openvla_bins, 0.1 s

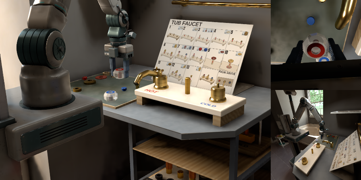R -63 -66 1574, 4 95 30, 82 15 -56, 53. Base. Camera 496, -4 -95 -30

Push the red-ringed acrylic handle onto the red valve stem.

142 122 119 128 133 130 100 128 128 128
